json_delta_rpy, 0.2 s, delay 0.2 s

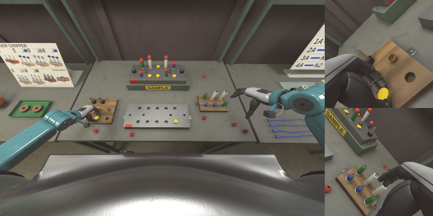R 360 -367 202, 0 0 -100, 98 20 0, 96, tips 15 -12 123, 23 106 124, 6 106 125. L 378 401 38, 0 0 -100, -100 1 0, 21, tips 15 -28 124, 24 -64 126, 6 -64 126. Base. Head 0 60. Camera 97 0 636, 50 0 -87, 0 -100 0

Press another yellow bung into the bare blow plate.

{"left": {"grip": 0.03, "thumb": {"thumb_x": 1.0, "thumb_y": -14.6, "thumb_z": -3.5}, "index": {"index_x": -0.9, "index_y": 4.2, "index_z": -1.8}, "middle": {"middle_x": -0.8, "middle_y": 7.6, "middle_z": -2.7}}}
